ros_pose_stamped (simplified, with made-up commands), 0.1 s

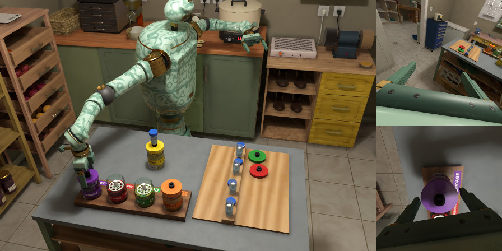R 30 -820 132, 0 0 -100, -39 92 0, 97. L 433 375 266, 61 -72 -34, -76 -65 1, 110. Base. Camera 868 -1610 1125, -34 74 -58, 92 40 -3
right_pose: {position: {x: 0.0304, y: -0.8197, z: 0.1325}, orientation: {x: -0.200, y: 0.980, z: 0.000, w: 0.001}}
right_gripper: {position: 0.0967}
left_pose: {position: {x: 0.4332, y: 0.3752, z: 0.2659}, orientation: {x: 0.744, y: -0.341, z: 0.519, w: 0.246}}
left_gripper: {position: 0.1100}
base: {forward: 0.0000, left: 0.0000, turn_left: 0.000}

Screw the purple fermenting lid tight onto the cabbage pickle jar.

right_pose: {position: {x: 0.0297, y: -0.8194, z: 0.1332}, orientation: {x: -0.419, y: 0.908, z: -0.004, w: -0.001}}
left_pose: {position: {x: 0.4331, y: 0.3752, z: 0.2658}, orientation: {x: 0.744, y: -0.341, z: 0.519, w: 0.246}}
base: {forward: 0.0001, left: 0.0000, turn_left: 0.000}
